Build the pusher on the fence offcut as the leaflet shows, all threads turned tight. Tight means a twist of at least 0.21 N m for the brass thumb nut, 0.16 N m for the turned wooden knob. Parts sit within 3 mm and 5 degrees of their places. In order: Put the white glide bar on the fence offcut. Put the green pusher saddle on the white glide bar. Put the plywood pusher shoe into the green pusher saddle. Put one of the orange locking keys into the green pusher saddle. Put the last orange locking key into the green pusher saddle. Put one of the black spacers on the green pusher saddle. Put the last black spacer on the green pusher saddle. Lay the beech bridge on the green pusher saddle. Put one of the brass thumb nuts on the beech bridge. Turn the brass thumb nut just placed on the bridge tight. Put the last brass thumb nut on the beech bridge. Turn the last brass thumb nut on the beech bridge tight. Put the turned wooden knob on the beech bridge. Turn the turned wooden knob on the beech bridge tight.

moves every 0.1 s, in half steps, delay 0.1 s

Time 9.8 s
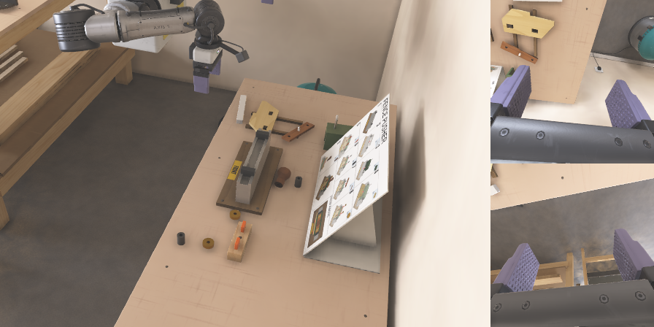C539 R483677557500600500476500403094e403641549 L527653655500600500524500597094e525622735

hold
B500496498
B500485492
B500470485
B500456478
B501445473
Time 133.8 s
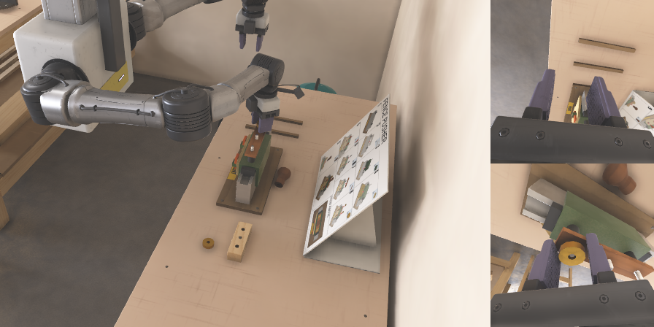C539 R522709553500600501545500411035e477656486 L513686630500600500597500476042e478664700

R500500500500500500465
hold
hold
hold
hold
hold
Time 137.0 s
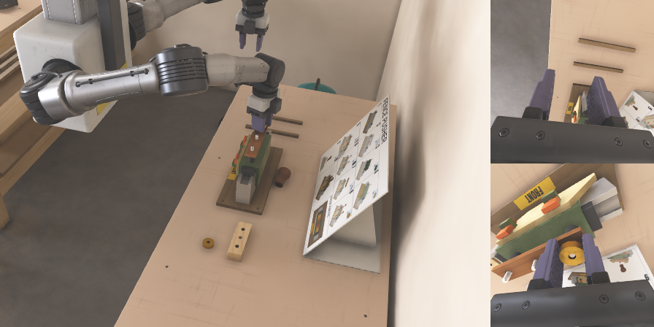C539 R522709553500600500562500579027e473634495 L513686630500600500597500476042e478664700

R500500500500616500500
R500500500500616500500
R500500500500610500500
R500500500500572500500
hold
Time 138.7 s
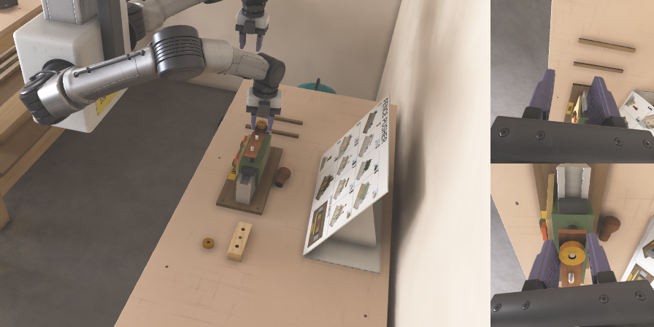C539 R522709553499600500598501517035e472629499 L513686630500600500597500476042e478664700

R500500500500384500500e507526477
R500502500500384500500
R500500500500384500500
R500500500500384500500
R500500500502384499500
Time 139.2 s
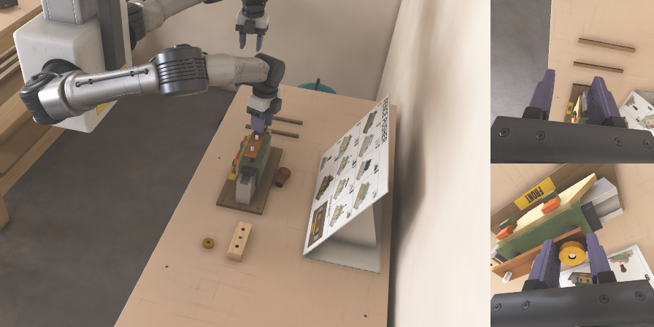C539 R522709553499600500544501590035e473635495 L513686630500600500597500476042e478664700

R500500500502382499500e504522485
R500500500500382500500
R498500501500384500500
R500502500500384500500 L500500500
R500500500500384500500
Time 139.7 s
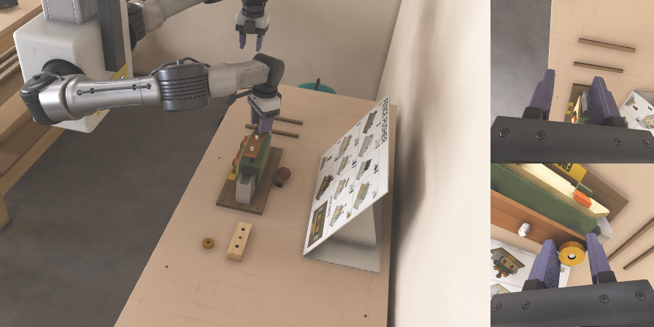C539 R522709553500600500436500577035e475643490 L513686630500600500597500476042e478664700

R500500500500384500500
R500500500500384500500e504518494
R500502500500382500500
R500500500500382500500
R500500500500384500500
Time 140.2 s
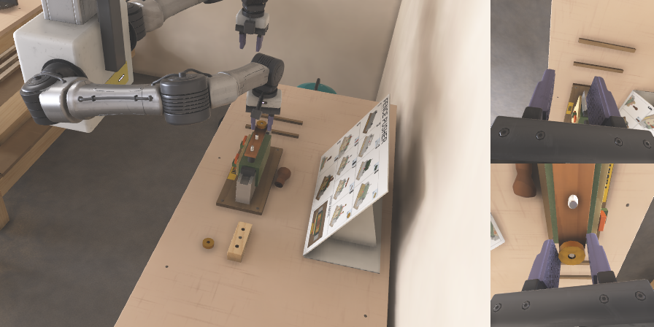C539 R522709553500600500401500483035e476649488 L513686630500600500597500476042e478664700

R500500500500384500500e502516495
R500502500500384500500
R500500500500384500500
R500500500500384500500
R501500502500382500500e502510499
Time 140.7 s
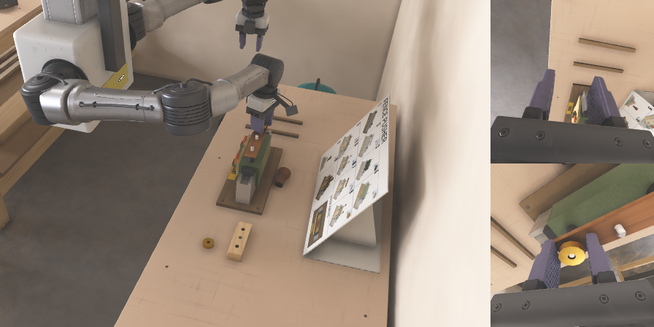C539 R522709553500600500464500407035e477654486 L513686630500600500597500476042e478664700

R500500500500382500500
R500500500500384500500
R500500500500410500500
R500500500500452500500
hold
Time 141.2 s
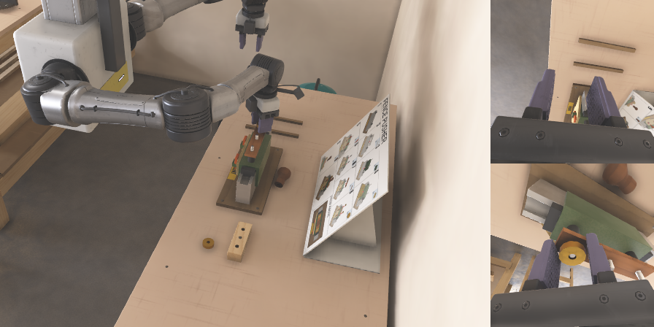C539 R522709553500600501544500410035e477656486 L513686630500600500597500476042e478664700

R500500500
R500500500500500500465
hold
hold
hold
hold
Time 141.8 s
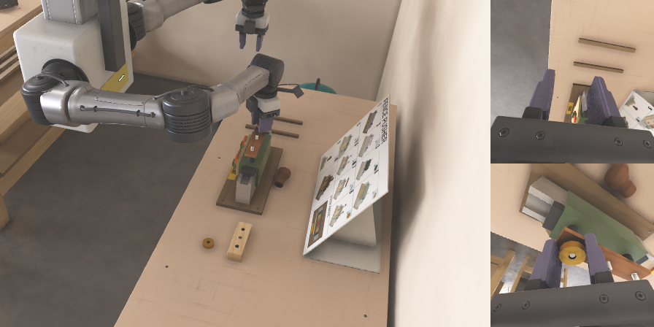C539 R522709553500600501546500411028e477656486 L513686630500600500597500476042e478664700

hold
R500500500500526500500
R500500500500570500500
R500500500500604500500e497480503
R500500500500616500500
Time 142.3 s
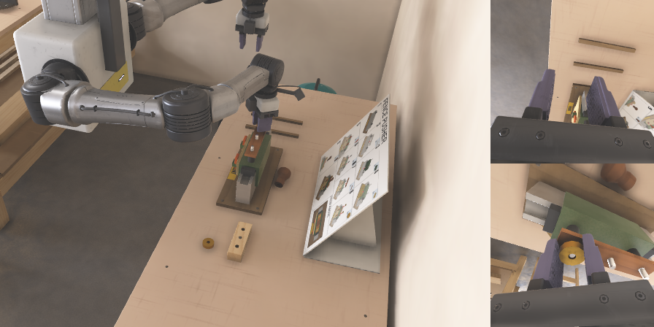C539 R522709553500600500526500403027e477656486 L513686630500600500597500476042e478664700

R500500500500616500500
R500500500500616500500
R500500500500616500500
R500500500500618500500
R500500500500618500500e499482507
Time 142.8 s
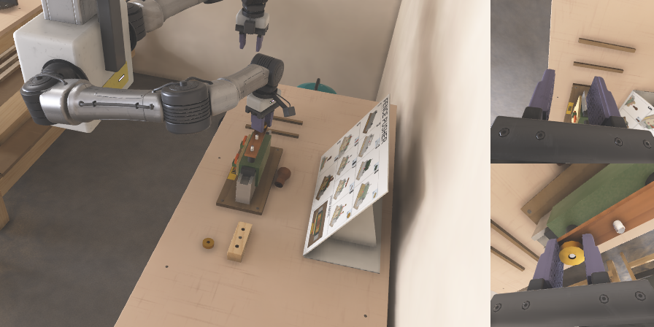C539 R522709553500600500430500428027e476651487 L513686630500600500597500476042e478664700

R500500500500618500500
R500500500500616500500
R500500500500616500500e497480508
R500500500500616500500
R500500500500616500500
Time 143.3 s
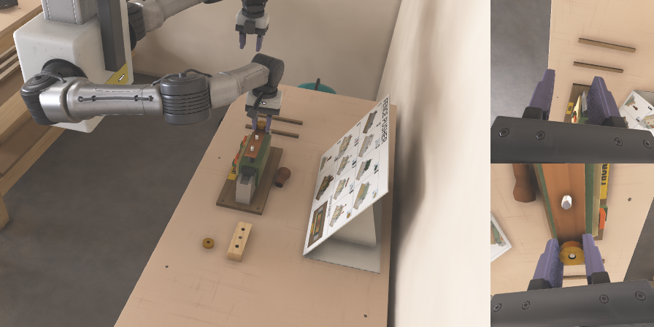C539 R523709553500600500403500525027e476647488 L513686630500600500597500476042e478664700

R500500500500618500500e496476511
R500500500500618500500
R500500500500618500500
R500500500500616500500e495474513
R498500501500616500500
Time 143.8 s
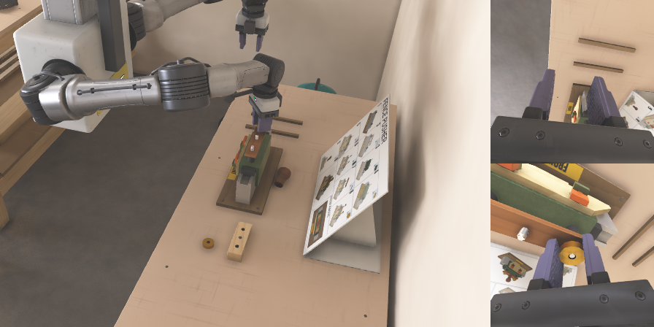C539 R523709553500600500483500599027e474640492 L513686630500600500597500476042e478664700

R498500501500618500500
R498500501500616500500
R500500500500616500500
R500500500500616500500e491468524
R500500500500618500500
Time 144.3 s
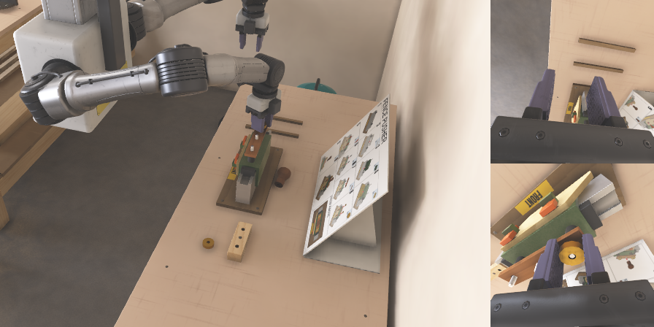C539 R523709553500600500577500564027e473633496 L513686630500600500597500476042e478664700

R498500501500618500500
R500500500500618500500
R500500500500592500500
R500500500500546500500
hold
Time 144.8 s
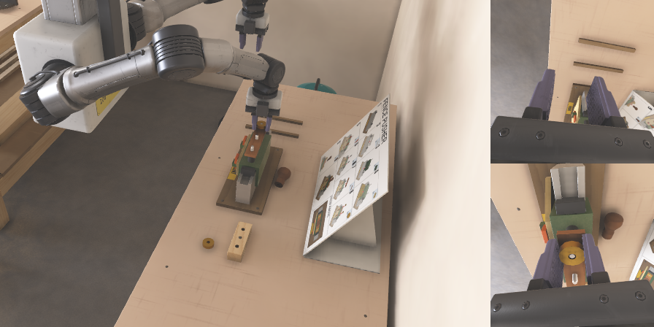C539 R522709553500600501598500481027e471627501 L513686630500600500597500476042e478664700

hold
R500500500500500500510
R500500500500500500508
hold
hold
R500500500500492500500
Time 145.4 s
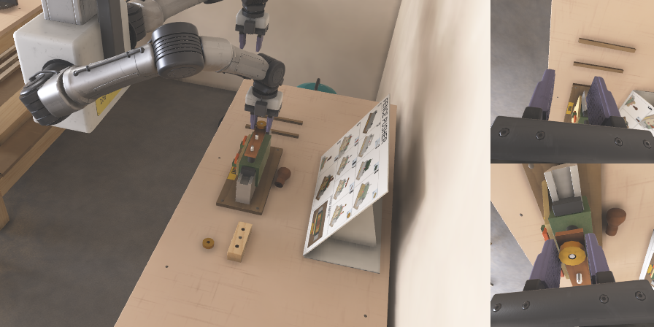C539 R522709553500600501597500476037e471626502 L513686630500600500597500476042e478664700

R500500500500454500500
R500500500500412500500
R500500500500388500500
R500500500500384500500
R500502500500384500500
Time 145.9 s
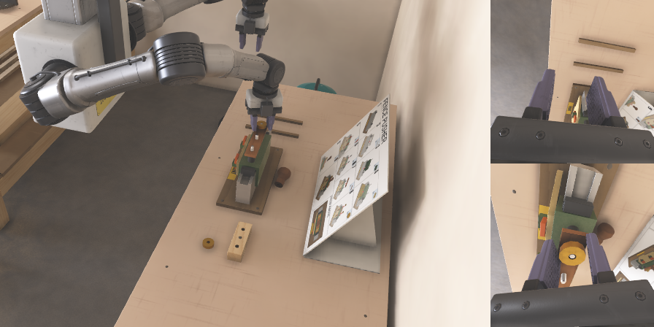C539 R522709553500600500593500537035e472632497 L513686630500600500597500476042e478664700

R500500500500382500500
R500500500500382500500e506522484
R500500500500384500500
R500500500500384500500
R500502500500384500500
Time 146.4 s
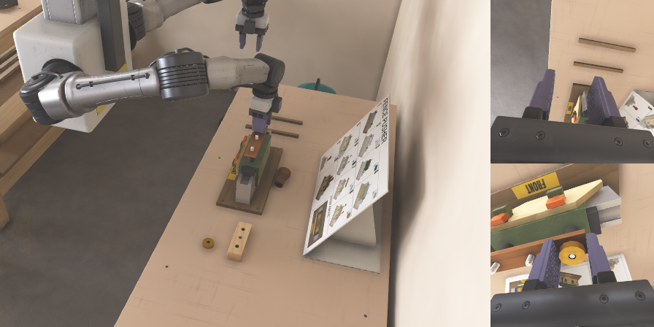C539 R522709553499600500514500599035e474639492 L513686630500600500597500476042e478664700

R500500500500384500500
R500500500500384500500
R500500500500384500500e502520490
R500500500502382499500
R500500500500382500500
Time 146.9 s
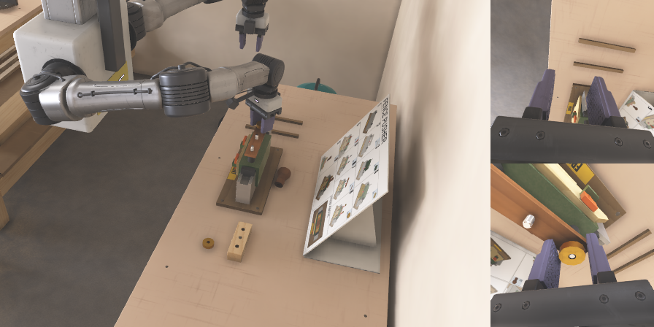C539 R523709553500600499422501562035e475645489 L513686630500600500597500476042e478664700

R500500500500382500500
R500500500500384500500e504518494
R500502500500384500500
R500500500500382500500
R500502500498384501500
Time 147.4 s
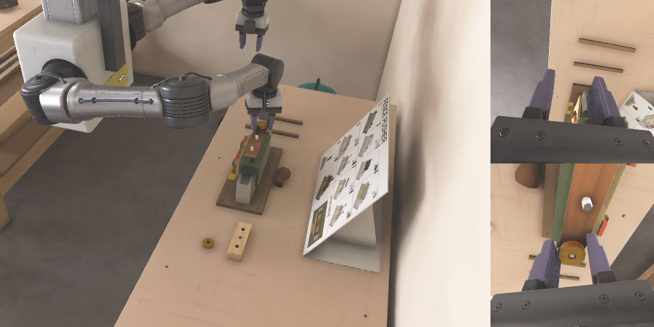C539 R523709553501600500407501463035e476651487 L513686630500600500597500476042e478664700

R500500500500384500500e501510497
R500500500500384500500
R500500500500384500500
R498500501500382500500
R500500500500382500500
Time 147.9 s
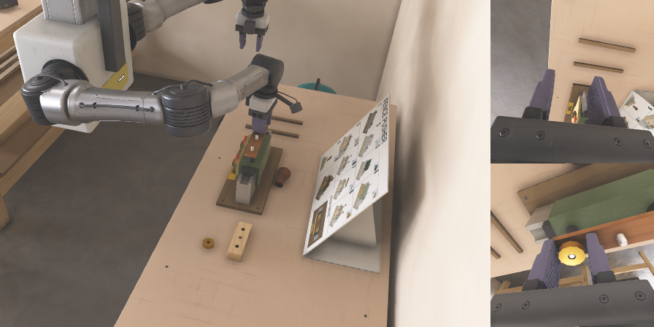C539 R522709553500600500485500401035e477655486 L513686630500600500597500476042e478664700

R500500500500390500500
R500500500500430500500
R500500500500472500500
hold
R500500500500500500465
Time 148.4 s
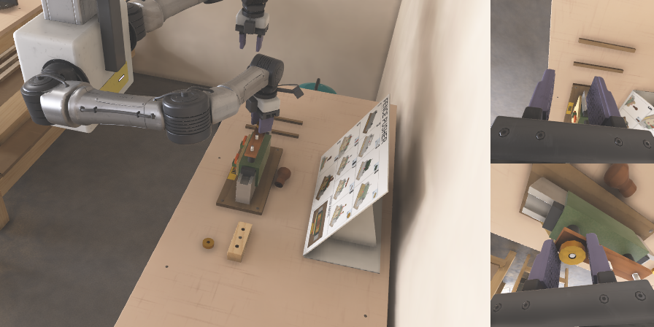C539 R522709553500600501546501411035e477657485 L513686630500600500597500476042e478664700

hold
hold
hold
hold
hold
R500500500500508500500
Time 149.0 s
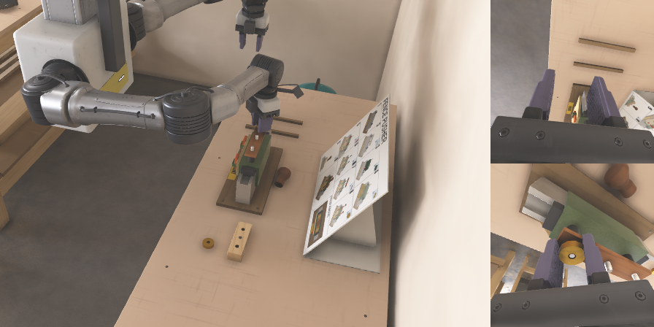C539 R522709553500600501546500411027e477657485 L513686630500600500597500476042e478664700

R500500500500546500500e500486504
R500500500498590501500
R500500500500612500500
R500500500500616500500
R500500500500616500500
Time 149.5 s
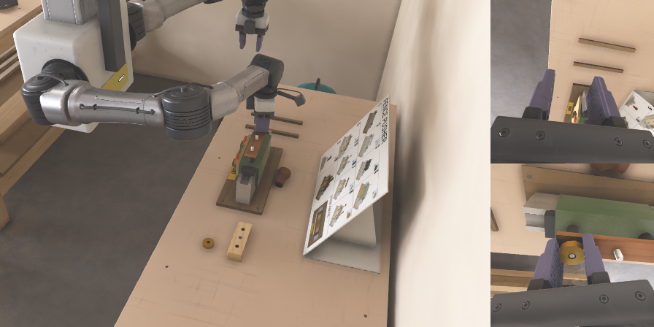C539 R522709553500600500495500400027e477654486 L513686630500600500597500476042e478664700

R500500500500616500500e499482507
R500500500500618500500
R500500500500618500500
R500500500500618500500
R500500500500616500500
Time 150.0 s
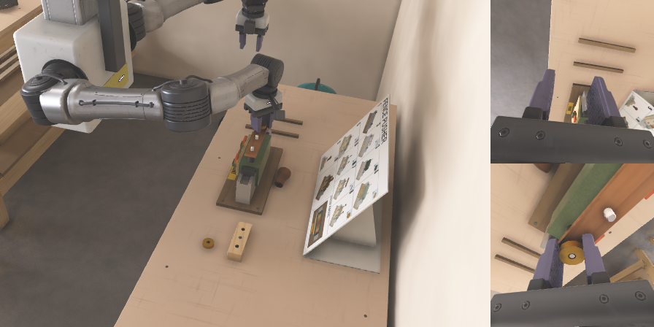C539 R522709553500600500407500463027e476650487 L513686630500600500597500476042e478664700

R500500500500616500500e497478508
R500500500500616500500
R499500498500618500500
R499500498500618500500
R500500500500618500500e496474511
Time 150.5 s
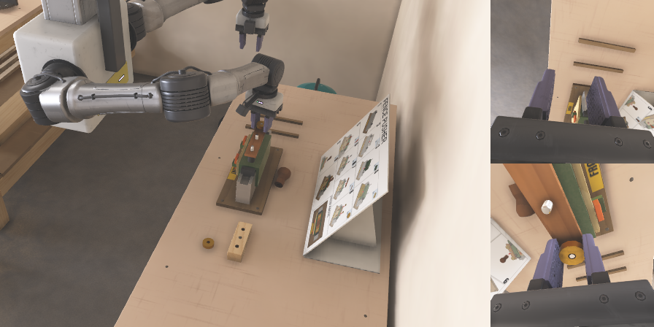C539 R523709553500600500421500562027e475645489 L513686630500600500597500476042e478664700

R498500501500616500500
R498500501500616500500
R498500501500616500500
R498500501500618500500e493472514
R498500501500618500500
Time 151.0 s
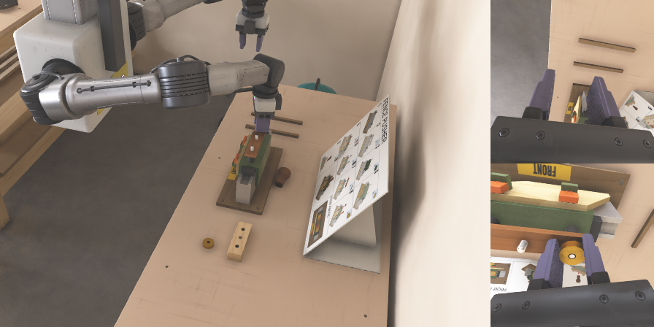C539 R523709553500600500514500599027e474638492 L513686630500600500597500476042e478664700

R500500500500618500500
R500500500500616500500
R500500500500616500500e493470523
R500500500500616500500
R500502500500616500500
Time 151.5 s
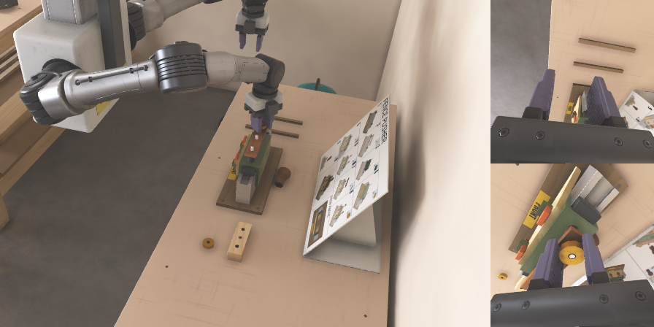C539 R522709553500600500593500538027e472631497 L513686630500600500597500476042e478664700

R500500500500610500500
R500500500500572500500
hold
hold
hold
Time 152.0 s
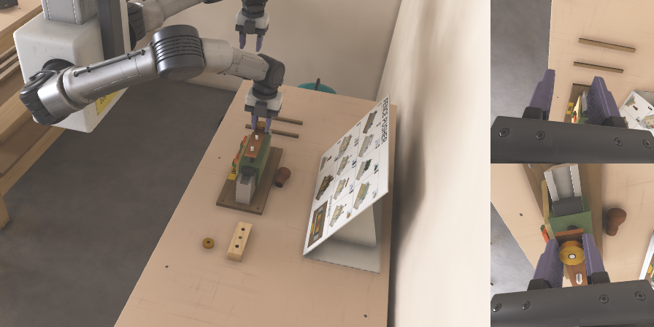C539 R522709553500600500597500476027e471627501 L513686630500600500597500476042e478664700

R501500502500500500510
R501500502500500500508
hold
hold
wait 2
R499500498500476500500
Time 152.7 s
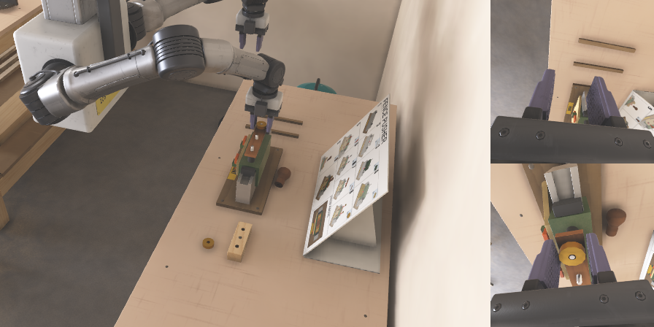C539 R523709554500600500597500476035e471627501 L513686630500600500597500476042e478664700

R500500500500434500500
R500502500500404500500
R500500500500394500500
R499500498500390500500
R500500500500390500500
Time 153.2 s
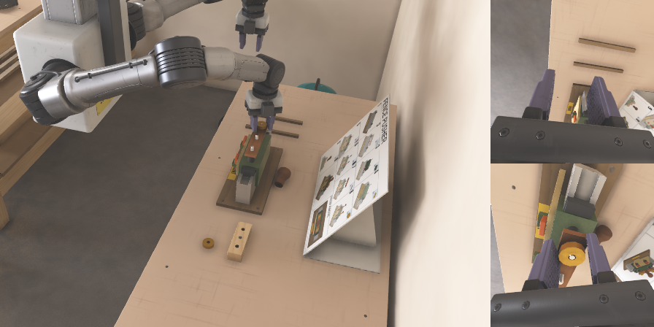C539 R522709554499600500590501543035e473634496 L513686630500600500597500476042e478664700

R500500500500390500500e504522485
R500500500500390500500
R500500500500390500500
R500500500500392500500
R500500500502390499500
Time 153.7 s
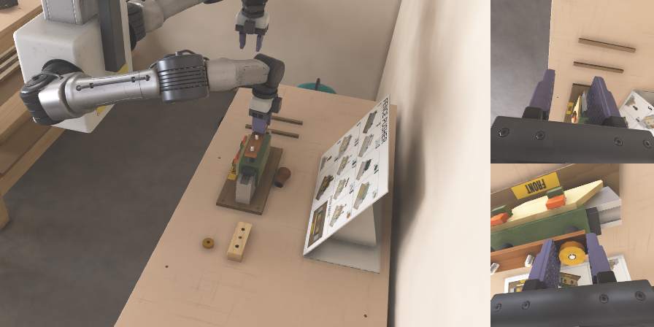C539 R522709553499600500524501597035e474639492 L513686630500600500597500476042e478664700

R500500500500390500500
R500500500500390500500e502516490
R500500500500390500500
R500500500500390500500
R500502500500392500500
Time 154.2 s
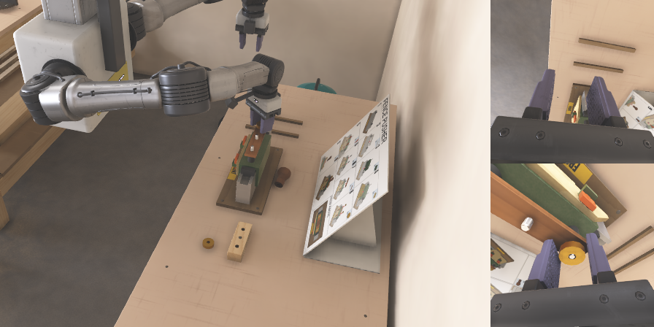C539 R522709553500600500433500574035e475644489 L513686630500600500597500476042e478664700

R500500500500392500500
R500500500500390500500
R500500500500390500500e502514495
R500500500500390500500
R500502500500390500500
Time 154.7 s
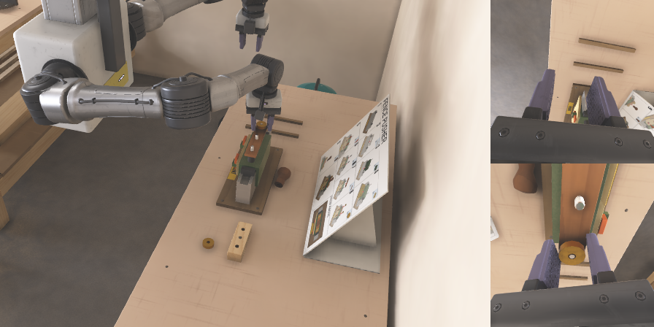C539 R522709553501600500403500476035e476650487 L513686630500600500597500476042e478664700

R500502500500390500500
R500500500500390500500
R500500500500390500500e502510499
R500500500500414500500
R500500500500456500500
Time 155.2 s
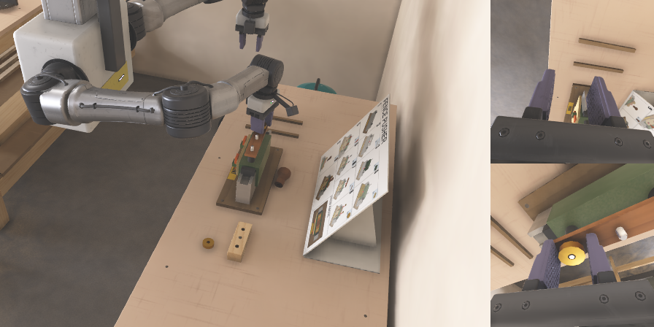C539 R522709553500600500466501406035e477654486 L513686630500600500597500476042e478664700

hold
hold
R500500500500500500465
hold
hold
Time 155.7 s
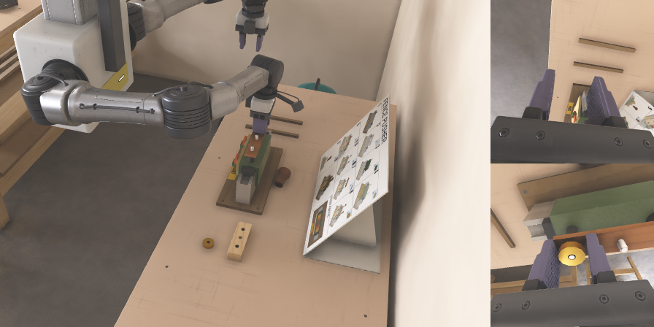C539 R522709553500600500476501403031e477654486 L513686630500600500597500476042e478664700

hold
hold
hold
R500500500500526500500
R500500500500570500500
R500500500500602500500
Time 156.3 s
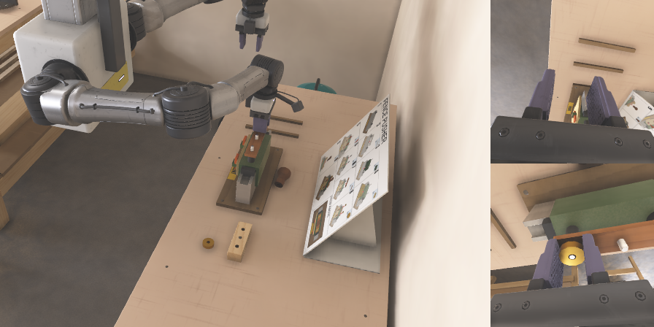C539 R522709553500600500464501407027e476654486 L513686630500600500597500476042e478664700

R500500500500612500500
R500500500500614500500e499480507
R500500500500616500500
R500500500500616500500
R500500500500614500500
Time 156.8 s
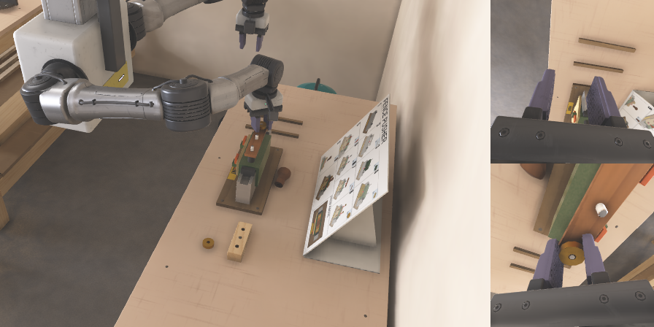C539 R522709553501600500405501470027e476650487 L513686630500600500597500476042e478664700

R500500500500614500500e497478508
R500500500500616500500
R500500500500616500500
R500500500500614500500
R500500500500614500500e496478511
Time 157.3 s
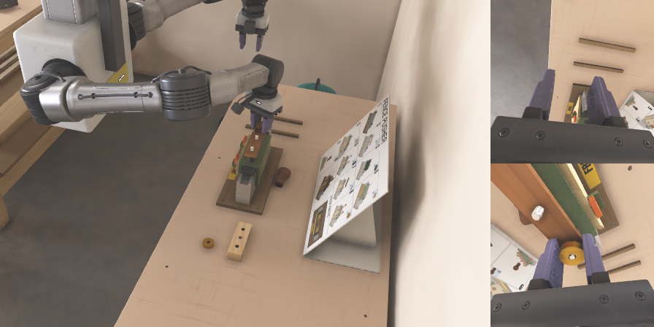C539 R522710553500600500425500567027e476645489 L513686630500600500597500476042e478664700

R500500500500616500500
R500500500500616500500
R500500500500614500500e493470514
R500500500500614500500
R500500500500616500500
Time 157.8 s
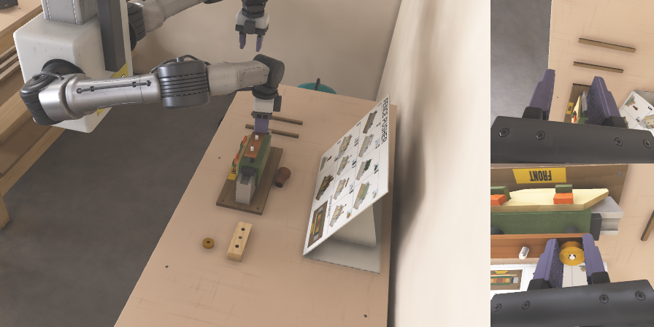C539 R523710553500600500528500596027e474638493 L513686630500600500597500476042e478664700

R500500500500592500500
R498500501500550500500
hold
hold
hold
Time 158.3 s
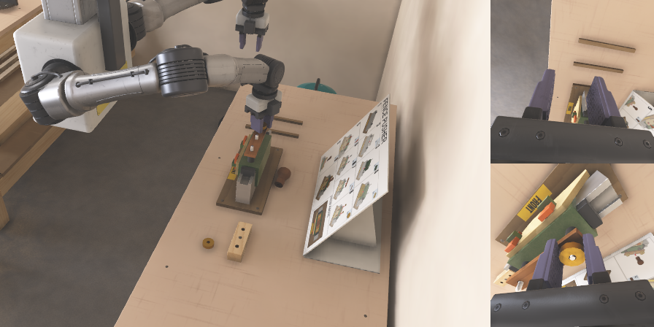C539 R522710553500600500571500571028e473635494 L513686630500600500597500476042e478664700

R500500500500502500512
hold
hold
hold
R500500500500502500500
hold
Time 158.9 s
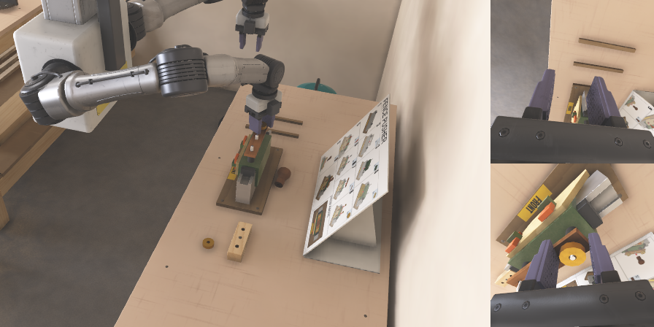C539 R522710553500600500571500570040e473635494 L513686630500600500597500476042e478664700

hold
hold
R500488500
R500476500500500500504
R499460498500498500500
R496452491500492500500
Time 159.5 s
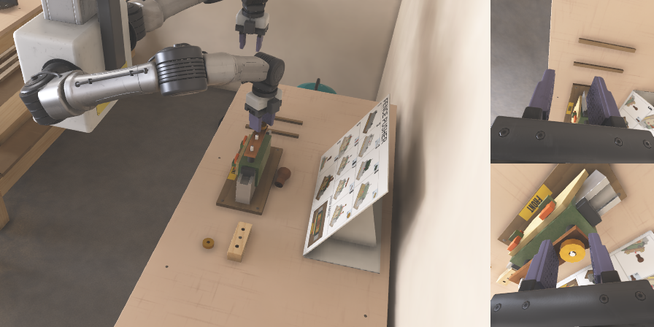C539 R522706553500600500572500570040e472633494 L513686630500600500597500476042e478664700

R487452464500482500500
R476462434500470500500
R465480406500458500500
R458494389500446500500
R457508386501438502500
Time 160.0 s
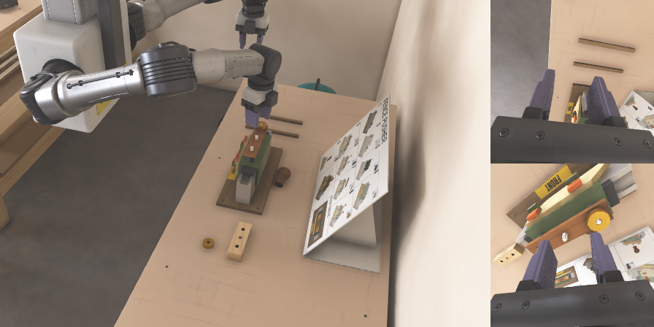C539 R517697538500600500552500585044e463630476 L513686630500600500597500476042e478664700

R458514389501436502500e444516402
R461520395498434501500
R460524399498434501500
R462532403500434500500
R463534405500434500500
